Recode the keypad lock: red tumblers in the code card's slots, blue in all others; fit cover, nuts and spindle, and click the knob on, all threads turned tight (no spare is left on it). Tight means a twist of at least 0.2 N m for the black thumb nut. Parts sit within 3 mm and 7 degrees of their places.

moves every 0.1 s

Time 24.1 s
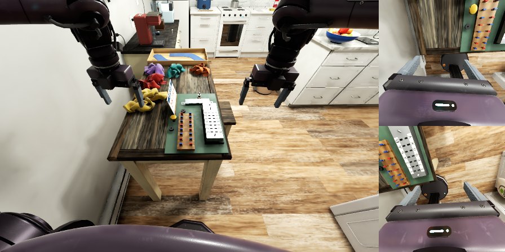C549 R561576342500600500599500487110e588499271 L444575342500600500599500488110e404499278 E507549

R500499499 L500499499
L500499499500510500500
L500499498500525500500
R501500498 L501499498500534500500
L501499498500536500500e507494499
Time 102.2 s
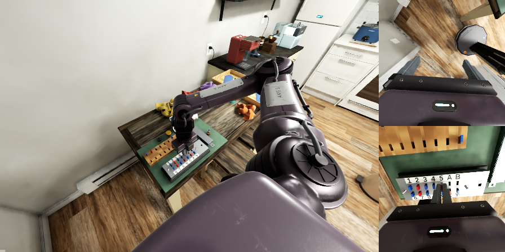C548 R495648338500600500576500565004e562548342 L380576262500600500599500489110e403498189 E458548

hold
R500506499
R500512499500500500510
R501509499
hold
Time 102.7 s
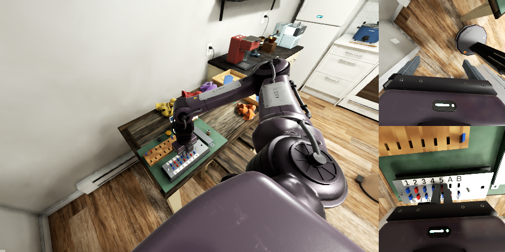C548 R495651338500600500576500565013e561549343 L380576262500600500599500489110e403498189 E458548

hold
R500498499
R500493499
R500488500
R497486505
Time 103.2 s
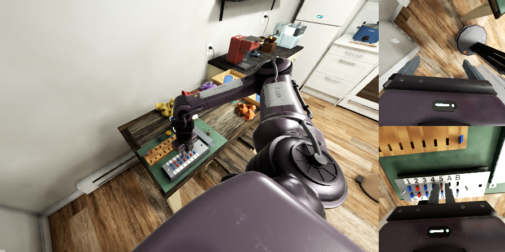C548 R495648338500600500576500565014e562549342 L380576262500600500599500489110e403498189 E458548

R492486511
R486491522
R479497533
R475500539e469495506
R474501540
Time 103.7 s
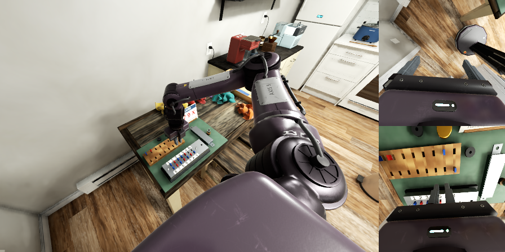C548 R484644354500600500576500565014e553545344 L380575262500600500599500489110e403497189 E458548

R476503539
R479509534
R485516524
R492520513
R498518505
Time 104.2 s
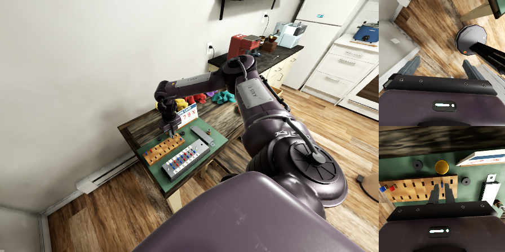C548 R476652368500600500576500565014e539548346 L380575262500600500599500489110e403497189 E458548

R500513501
R501507499
hold
R501499499
hold
R501499499500500500486
R501499499
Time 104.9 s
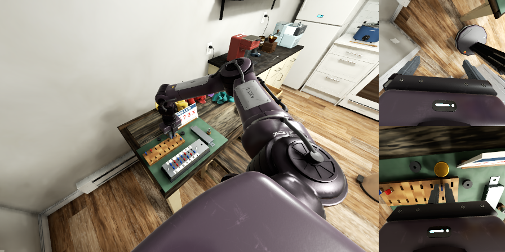C548 R476655369500600500576500565014e538550346 L380575262500600500599500489110e403497189 E458548

hold
hold
hold
hold
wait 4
R500498499
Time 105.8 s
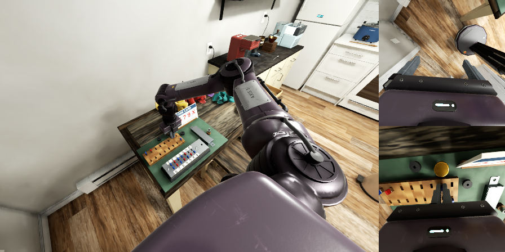C548 R476655369500600500576500565004e538550346 L380574262500600500599500489110e403497189 E458548

R500492499
R501484499e498491499
R502476498
R504470495
R510472488
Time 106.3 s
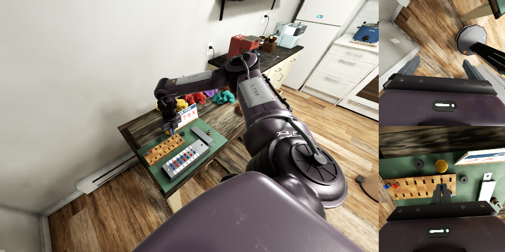C548 R476646368500600500576500565004e541546345 L380575262500600500599500489110e403498189 E458548

R516477481
R522486474
R526494469
R528499467e527501495
R528500467e524500494
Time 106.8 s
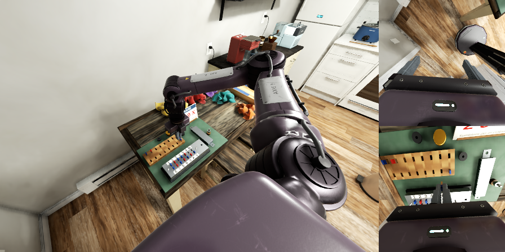C548 R488639354500600501576500565004e557544343 L380575262500600500599500489110e403498189 E458548

R527501468
R524504471
R517510480
R510515488
R505515494
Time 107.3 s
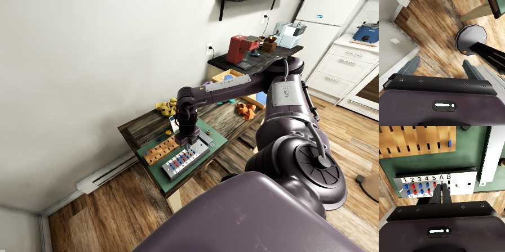C548 R498644342500600500576500565004e567547341 L380576262500600500599500489110e402498190 E458548

R502512498
R500506499500501500500
hold
hold
hold
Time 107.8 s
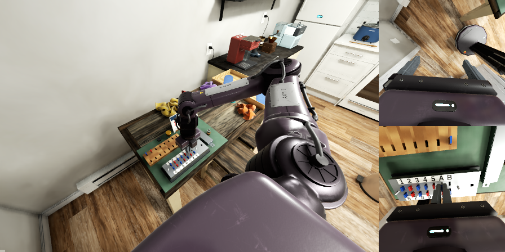C548 R499647341500600500576500565004e566548341 L380576262500600500599500489110e403498189 E458548

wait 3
R500499499
hold
hold
R500506499
R500512499500500500510
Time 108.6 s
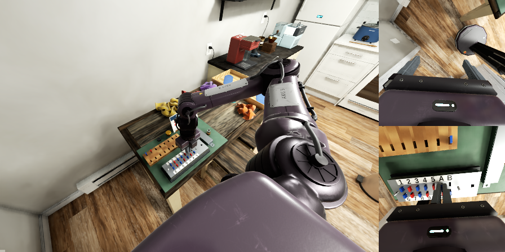C548 R499649341500600500576500565004e566549341 L380576262500600500599500489110e402498189 E458548

R500509499
hold
hold
hold
hold
hold
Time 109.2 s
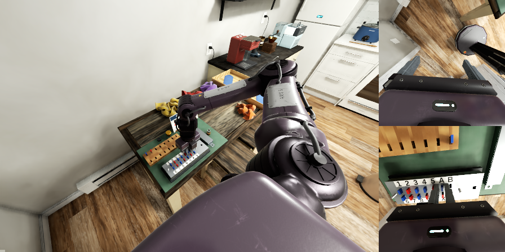C548 R499651341500600500576500565014e565549341 L380576262500600500599500489110e403498189 E458548

R501494499
R500488500
R497485505
R494486512
R488491525e483491505
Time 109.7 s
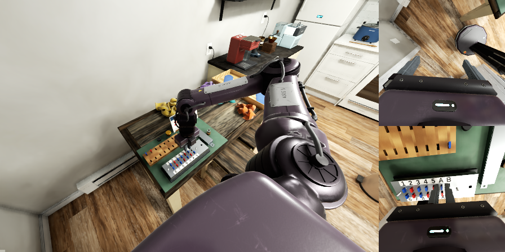C548 R497645344500600500576500565014e565548341 L380576262500600500599500489110e402498189 E458548

R484498535e476493507
R482505540
R483511538
R488516526
R494520514
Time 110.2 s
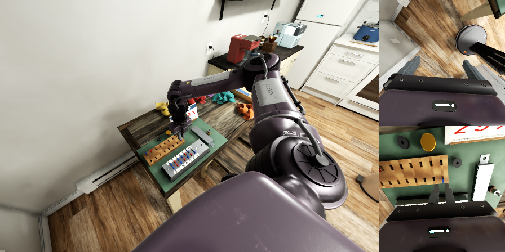C548 R489649363500600499576500565014e553547344 L380575262500600500599500489110e403498189 E458548

R499518505
R500512500
R500506498
hold
hold
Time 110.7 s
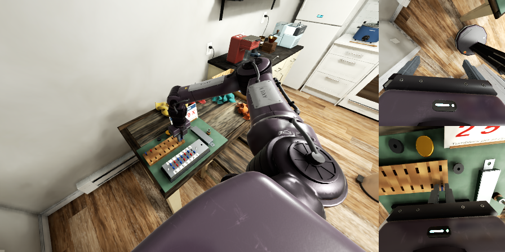C548 R488655365500600500576500565014e550550345 L380575262500600500599500489110e403498189 E458548

hold
R501499499500500500486
hold
hold
hold
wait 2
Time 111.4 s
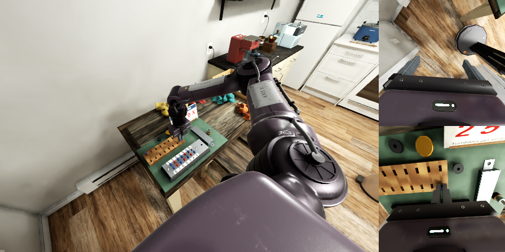C548 R488655365500600500576500565004e550550345 L380575262500600500599500489110e403498189 E458548

R500498499
R500492499
R500484499
R501476498
R503471495e507486498
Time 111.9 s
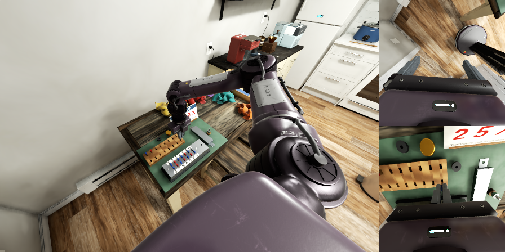C548 R488647364500600500576500565004e552547344 L380575262500600500599500489110e403497189 E458548

R508471489
R514476481
R520486474
R524496470
R524501470
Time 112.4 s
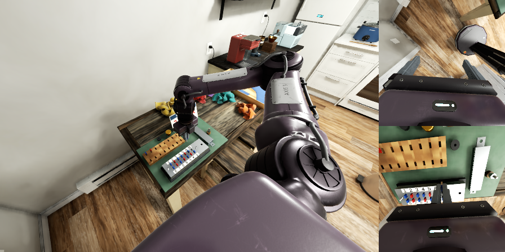C548 R498639352500600500576500565004e564544341 L380574262500600500599500489110e403497189 E458548

R521504472
R514510480500499500500e511502496
R508515488
R504514494
R502512497
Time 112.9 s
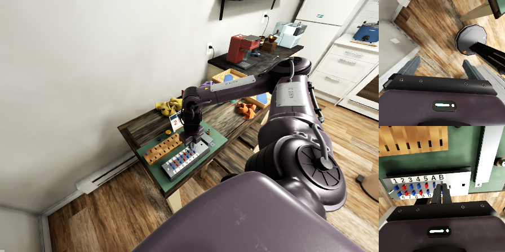C548 R503645345500600500576500565004e570547339 L380575262500600500599500489110e403497190 E458548

R500506499
hold
hold
hold
R500506500
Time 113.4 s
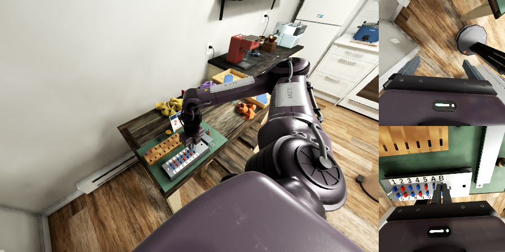C548 R503647345500600500576500565004e570547339 L380574262500600500599500489110e403497189 E458548

R500512500500500500510
R500509499
hold
hold
hold
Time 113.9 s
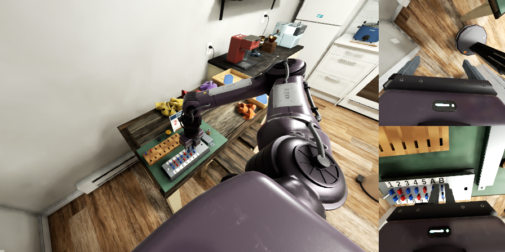C548 R503650345500600500576500565014e569548340 L380575262500600500599500489110e403497189 E458548

R501499499
R501498499
R501493499
R501488500500500500538
R504486503
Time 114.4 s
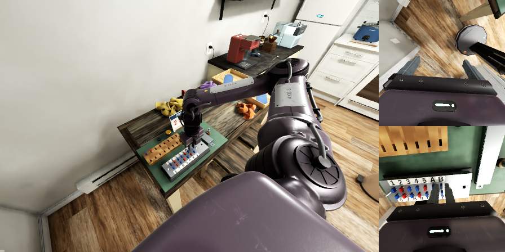C548 R503647345500600500576500565014e570548339 L380575262500600500599500489110e403497189 E458548

R509487508
R518491517
R527497525
R531499531500499500500
R532500532e512501492
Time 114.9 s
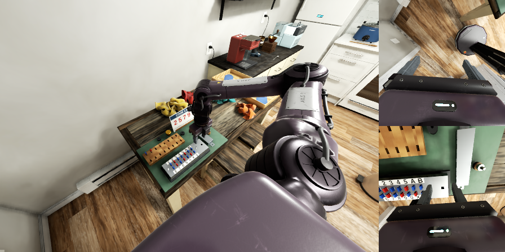C548 R515644358500600500575500566052e579549334 L380575262500600500599500489110e403498189 E458548

R530506530501499500500e509501494
R526512526e505501496
R518518517
R509520509
R504518502
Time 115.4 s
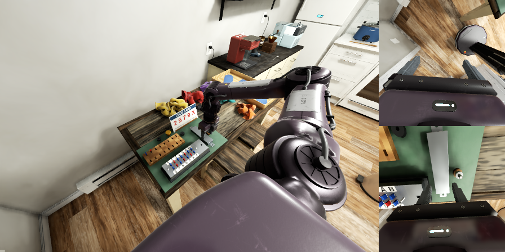C548 R526653369500600500575500567052e582550332 L380575262500600500599500489110e403498189 E458548

R501512499
R499506498
hold
hold
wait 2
R500502499
